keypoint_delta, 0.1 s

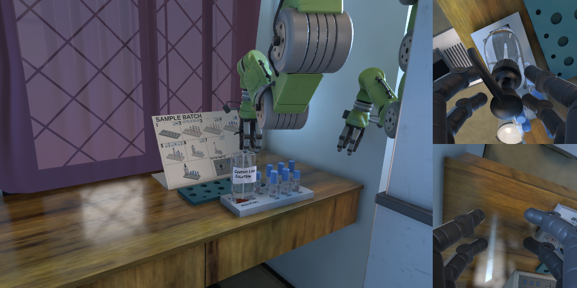R 493 285 1057, -16 98 12, -62 -1 -79, 41, tips 19 -29 146, 18 29 147, -18 29 146, -18 -29 146. L 110 245 919, 0 100 0, -7 0 100, 40, tips 18 28 146, 18 -28 146, -18 -28 146, -18 28 146. Base. Camera 1206, 0 25 97, 100 -1 0

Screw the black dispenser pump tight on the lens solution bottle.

R500500500497500497503500504t500500499i500499500m500500500r500500500 L496500509470499493533499505t500500500i500500500m500500499r500500500 B500500500
